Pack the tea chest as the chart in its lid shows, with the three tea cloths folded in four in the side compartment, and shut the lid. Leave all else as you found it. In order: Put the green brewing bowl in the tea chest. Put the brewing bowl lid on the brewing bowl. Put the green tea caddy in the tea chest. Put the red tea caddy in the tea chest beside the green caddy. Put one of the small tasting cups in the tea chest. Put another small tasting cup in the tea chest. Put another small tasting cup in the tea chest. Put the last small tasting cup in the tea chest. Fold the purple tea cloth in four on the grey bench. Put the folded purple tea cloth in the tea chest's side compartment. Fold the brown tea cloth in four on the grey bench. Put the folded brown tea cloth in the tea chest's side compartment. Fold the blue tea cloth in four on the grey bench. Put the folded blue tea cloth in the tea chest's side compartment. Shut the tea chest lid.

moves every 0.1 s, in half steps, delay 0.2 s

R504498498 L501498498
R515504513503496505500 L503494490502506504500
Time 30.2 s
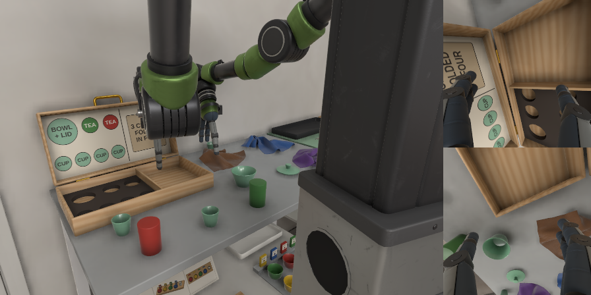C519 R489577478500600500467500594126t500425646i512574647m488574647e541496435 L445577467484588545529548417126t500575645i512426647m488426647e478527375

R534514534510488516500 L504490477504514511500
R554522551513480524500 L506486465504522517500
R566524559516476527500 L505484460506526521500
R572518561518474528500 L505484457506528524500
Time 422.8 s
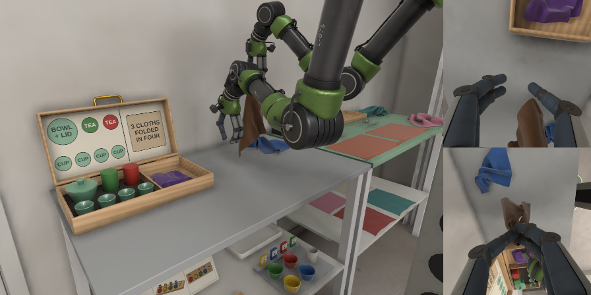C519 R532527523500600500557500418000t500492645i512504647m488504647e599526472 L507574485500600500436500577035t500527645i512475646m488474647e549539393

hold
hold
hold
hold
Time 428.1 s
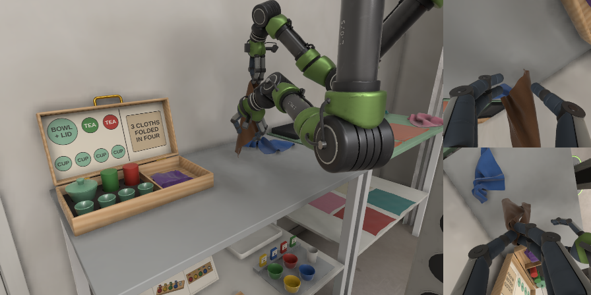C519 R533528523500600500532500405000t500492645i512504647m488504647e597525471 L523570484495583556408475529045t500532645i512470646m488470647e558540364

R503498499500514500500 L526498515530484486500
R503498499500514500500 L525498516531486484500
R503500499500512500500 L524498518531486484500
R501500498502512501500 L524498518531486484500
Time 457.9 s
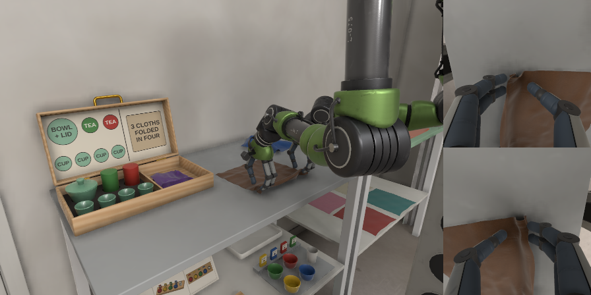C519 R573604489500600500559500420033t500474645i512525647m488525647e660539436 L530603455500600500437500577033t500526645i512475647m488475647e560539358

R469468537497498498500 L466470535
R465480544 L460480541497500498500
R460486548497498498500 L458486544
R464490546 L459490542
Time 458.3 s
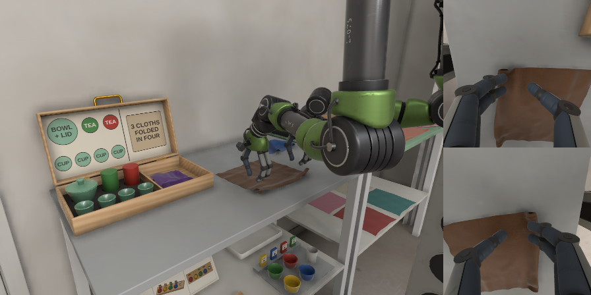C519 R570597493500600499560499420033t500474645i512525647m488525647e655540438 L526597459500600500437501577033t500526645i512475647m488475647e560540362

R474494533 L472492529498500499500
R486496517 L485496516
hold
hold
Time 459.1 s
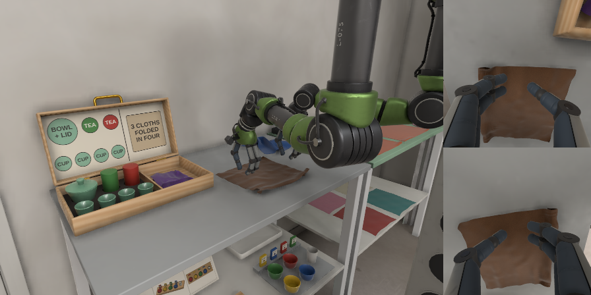C519 R563595501502600498561497421033t500474645i512525647m488525647e646541443 L519595466502600498437503577033t500526645i512475647m488475647e557541372

R497530505500496500500 L502532501
R498534506 L502534501500498500500
R498534506500496500500 L502534501500496500500
R498536506 L501534503
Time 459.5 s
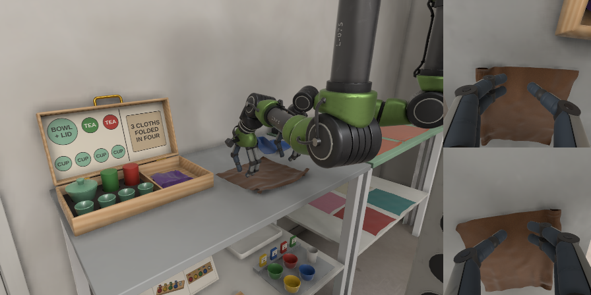C519 R563598502502600498562497421033t500474645i512525647m488525647e645541443 L519598467502600498436503577033t500526645i512475647m488475647e557541373

R498536506502496501500 L499536502
R498534506 L499534502500498500500
R500524504 L500524500
hold
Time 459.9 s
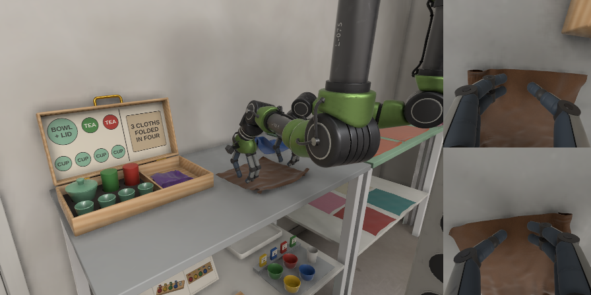C519 R562604503502600498563497423033t500474645i512525647m488525647e644541444 L519604467502600498435503576033t500526645i512475647m488475647e557541373

hold
hold
L502500497
R501500498
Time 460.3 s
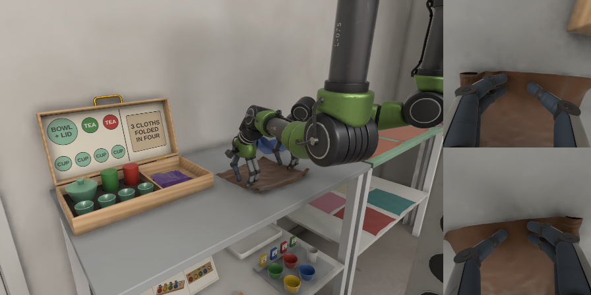C519 R562607504501600498564498423033t500474645i512525647m488525647e644541444 L519607468502600497434503575033t500526645i512475647m488475647e557541374

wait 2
R501500498 L501500498
R501504498 L501502498
R501506498 L501506498
R501506498 L501506498
R501506498 L501506498
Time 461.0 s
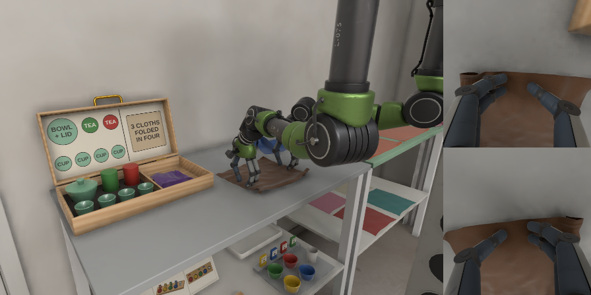C519 R562607504501600498564498423033t500474645i512525647m488525647e644541444 L519607467502600497434503575033t500526645i512475647m488475647e557541374

L501506498
hold
L501504498
Rt500499501 Lt500501501
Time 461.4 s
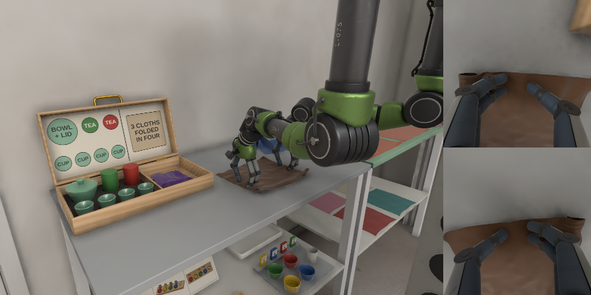C519 R562607504501600499564498423033t500475645i512525647m488525647e644541444 L519608467502600498434503575033t500525645i512475647m488475647e557541374

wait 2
Rt500504500i500495500m500495500 Lt500496501i500506500m500506500
Rt500505500
Ri500495500 Lt500495500m500506500
Rt500504500i500495500m500495500 Lt500494500i500506500m500506500
Rt500504500i500495500m500495500 Lt500494500i500506500m500506500
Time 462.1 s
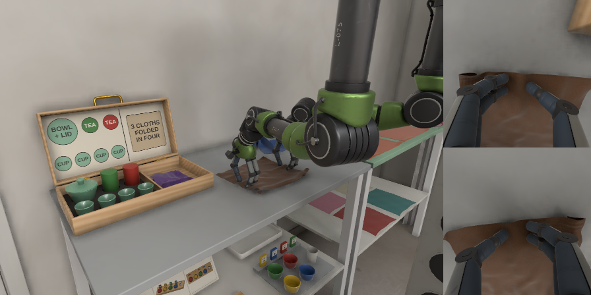C519 R561607504501600499564499423026t500478645i512521647m488521647e644541444 L519607468501600498434502575025t500522646i512480647m488480647e557541374

Rt500504500i500495500m500495500 Lt500495500i500506500m500506500
R504504498t500504500i500495500m500495500 Lt500495500i500506500m500506500
Rt500504501i500495500m500495500 L502504497t500495500i500506500m500506500
Ri500495500m500495500 Lt500495500i500506499m500507499
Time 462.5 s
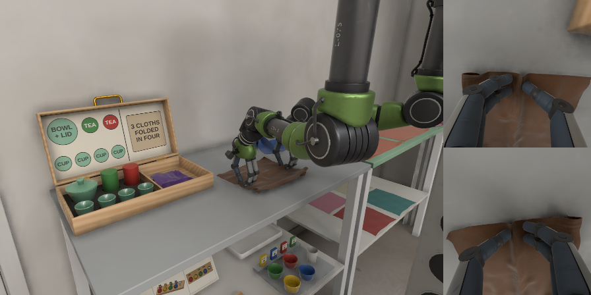C519 R561608504501600499564498423018t500482645i512517647m488517647e644541444 L519607468501600498434502575015t500517645i512485647m488485647e557541374

Rt500504501i500495500m500495500 Lt500495500i500506499m500507499
Rt500504500i500495500m500495500 Lt500495501i500506500m500506500
Rt500505500i500495500m500495500 Lt500496500m500505500
Rt500505500i500495500m500495500 Lt500495500i500505500m500505500
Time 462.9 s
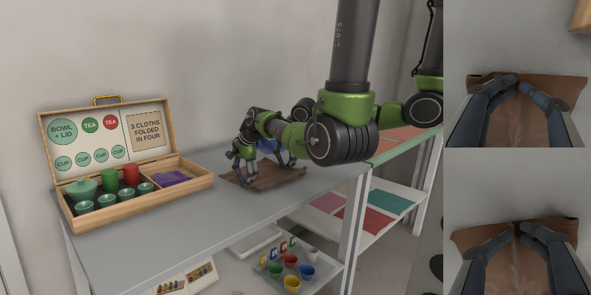C519 R561607504501600499564498423007t500487645i512512647m488511647e644541444 L519608468502600498434503575001t500510645i512492646m488493647e557541374

Ri500494500m500495500 Lt500500499i500506499m500506499
Rt500499500i500494500m500494500 Lt500498499i500502499m500503499
Ri500493499m500493499 Lt500489495i500509496m500509496
Ri500493499m500493499 Lt500480490i500514492m500515492
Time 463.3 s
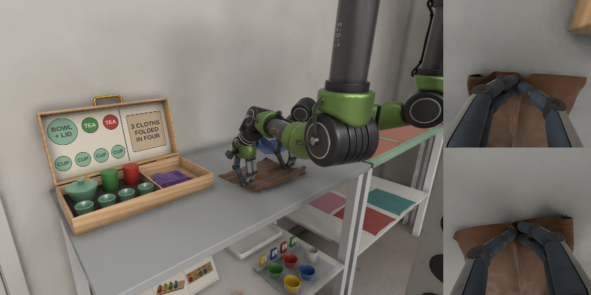C519 R562607504501600499564498423001t500490646i512509647m488508648e644541444 L519607467502600498434503575000t500509646i512494648m488495648e557541374

R501504498t500507497i500495497m500494497 Lt500475486i500519490m500519489
Rt500516493i500489494m500489494
Rt500524488i500484491m500483490 Lm500516491
Rt500524487i500483491m500483490 L502506497t500480489
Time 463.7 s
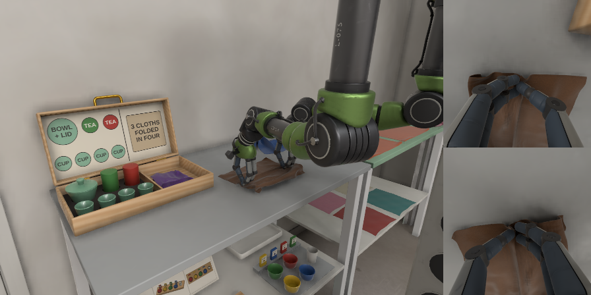C519 R562607504501600498564498423000t500488646i512505647m488504648e644541444 L519608467502600498434503575000t500507645i512495646m488498646e557541374

Lt500484491
R504504498
hold
L501504498
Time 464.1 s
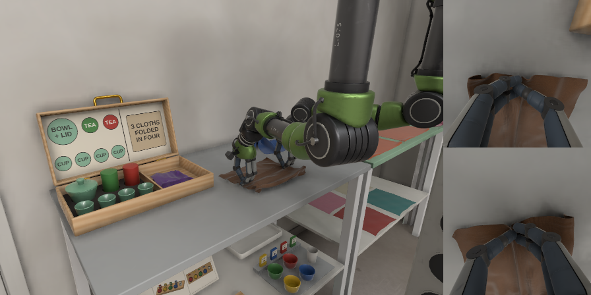C519 R562608504501600498564498423000t500491645i512503646m488503646e644541444 L519608467502600498434503575000t500502642i512499645m488500645e557541374

R503506499
hold
Rt500522488
R504504498
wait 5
R503506499
hold
hold
hold
R504494498 L501492498
R504482498 L503480499502500501500
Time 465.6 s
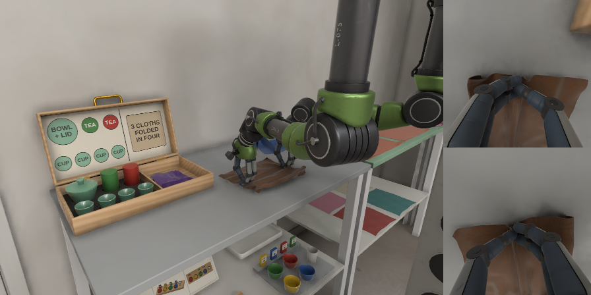C519 R562608504501600499564498423000t500491644i512503646m488503646e644541444 L519608467502600498434503575000t500502642i512499645m488500645e557541374

R504472498 L502470501
R502464497502502501500 L502462501
R502460497 L501460498503500502500
R502462497 L501460498
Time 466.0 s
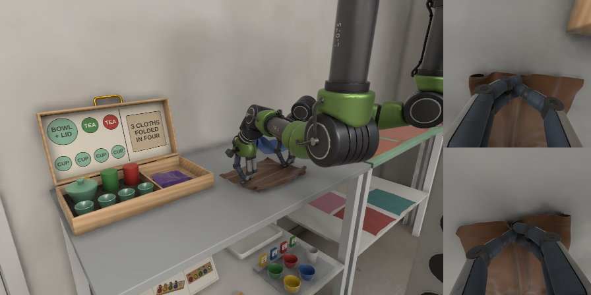C519 R562605504501600498564498423000t500491644i512502646m488503646e644541444 L519605468501600498434502575000t500502642i512499645m488500645e557541374

R501462498 L501460498501502503500
R501464498 L499462502501502503500
R501474498501502498500 L500474500m500514492
hold
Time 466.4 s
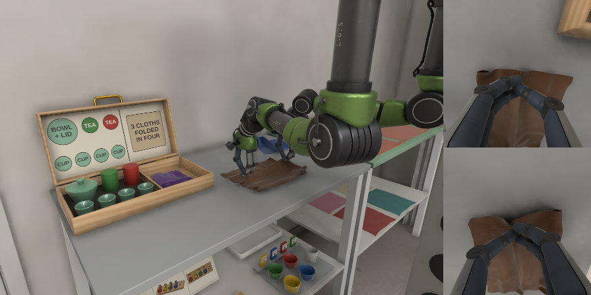C519 R562599504501600499563499422000t500491644i512502646m488503646e645541443 L519599467500600499435501576000t500502642i512499645m488500645e557541372

L501494498
Lt500490494i500509495m500509495
Lt500496498i500504498m500504498
Lt500502501i500499500m500499500
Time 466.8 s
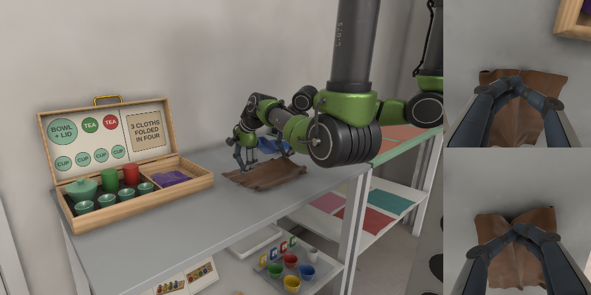C519 R562597504501600499562499422000t500491644i512502646m488503646e645541443 L519596468500600499435500576000t500502642i512499645m488500645e557541372

R500502500 Lt500504501i500497500m500497500
R500504500 L503500499t500513502i500487502m500487502
R500508500501500503500 L504502498501500498500t500520502i500482501m500478502
R501510498 Lt500524502i500477501m500475501
R502512497 L505504496t500518501i500482500m500481500
R499512497 Lt500510500
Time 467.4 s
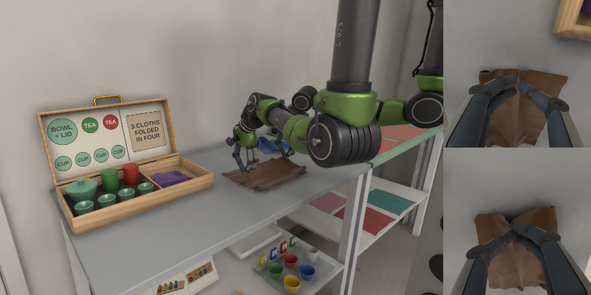C519 R562597504501600500562499422000t500491644i512502646m488503646e645541443 L519597468500600499435500576007t500513644i512489647m488489647e557541372

R499512497 L507504497498500499500m500496500
R498510499
R499510497 L504504498
R499510497 L504502498t500499500i500501500m500501500
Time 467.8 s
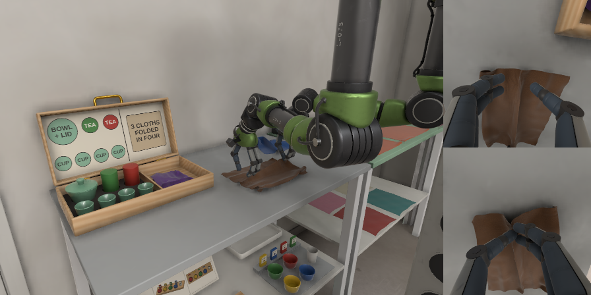C519 R562599504500600500562500422000t500491644i512502646m488503646e645541443 L520597467501600500435501576042t500530645i512471647m488471647e557541372

R501512498501500503500 L505504496i500501500
R501512498 L505502496498500499500
R501510498 L504502498
hold
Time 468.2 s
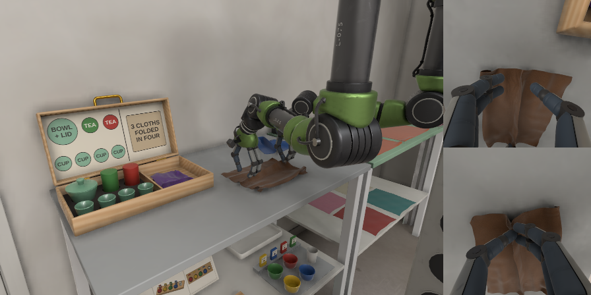C519 R561601504500600500563500422000t500491644i512502646m488503646e645541443 L520598467501600499435502576041t500530645i512471647m488471647e557541372

hold
hold
hold
hold
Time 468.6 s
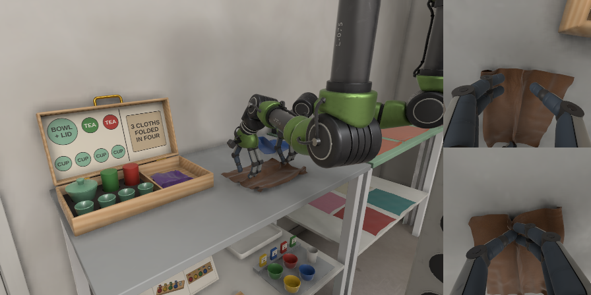C519 R561603503499600500562500422000t500491644i512502646m488503646e645541443 L521598467501600498435502576041t500530645i512472647m488471647e557541372

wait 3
L503510499
L503522502501502498500
L503532502
L502534504
L502536504500502500500
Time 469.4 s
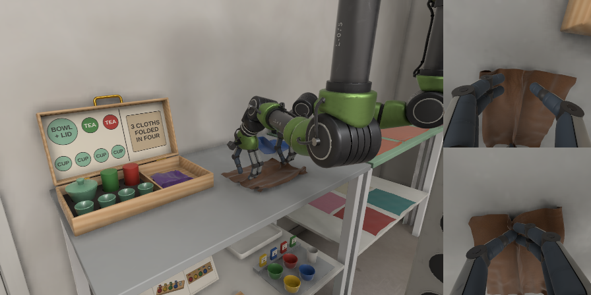C519 R561603503499600500562500422000t500491644i512502646m488503646e645541443 L521601468502600498435503576041t500530645i512472647m488471647e557541373

L502532504
L503524502
hold
hold
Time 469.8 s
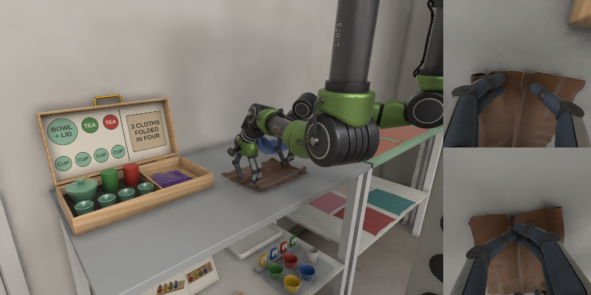C519 R561603503499600500562500422000t500491644i512502646m488503646e645541443 L521606468502600498436503577041t500530645i512472647m488471647e557541374

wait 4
L501500498
L501502498
L501504498
L501504498
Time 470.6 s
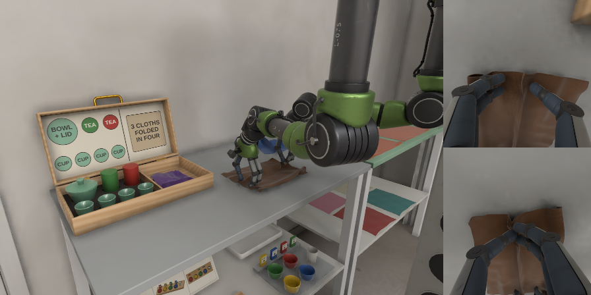C519 R561603503499600500562500422000t500491644i512502646m488503646e645541443 L521607468502600498436503577041t500530645i512472647m488471647e557541374

L501504498
hold
hold
Lt500500501
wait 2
Lt500495500i500505500m500506500
hold
Lt500495500i500505500m500506500
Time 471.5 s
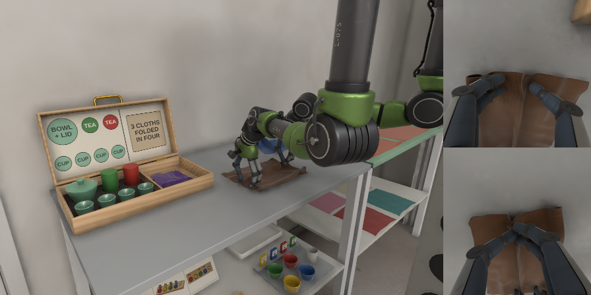C519 R561603503499600500562500422000t500491644i512502646m488503646e645541443 L521607469502600499436502577040t500529646i512472647m488471647e557541374

L502502497t500495500i500505500m500506500
Lt500495500i500505500m500506500
Lt500495500i500505500m500506500
Lt500495500i500505500m500506500
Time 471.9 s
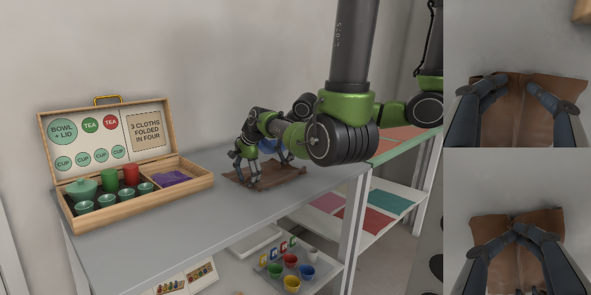C519 R561603504499600500562500422000t500491644i512502646m488503646e645541443 L521608469502600499436502577030t500524645i512477647m488478647e557541374

L502504497t500495500i500505500m500506500
Lt500496500i500505500m500506500
Lt500496501i500506500m500506500
L501502498t500496501i500505500m500506500
